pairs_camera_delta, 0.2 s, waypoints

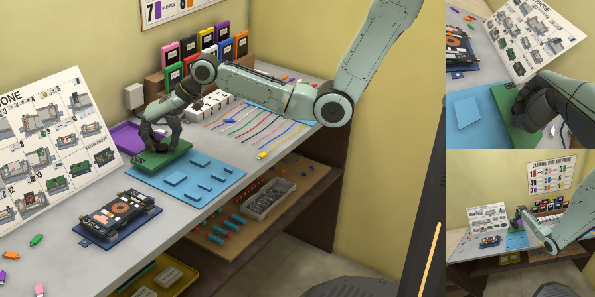R -173 -7 1570, -2 85 53, -100 -4 4, 31, tips 20 29 149, 29 80 150, 5 79 150, -16 73 146. Camera 874, 1 -85 -52

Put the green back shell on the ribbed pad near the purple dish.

position x=-1 y=-10 z=-8 rotation rx=+0.1 ry=+0.0 rz=+0.1 grip=+8 thumb thumb_x=+0 thumb_y=-4 thumb_z=+0 index index_x=+0 index_y=+6 index_z=+0 middle middle_x=+0 middle_y=+7 middle_z=+0 ring ring_x=+0 ring_y=+9 ring_z=+0
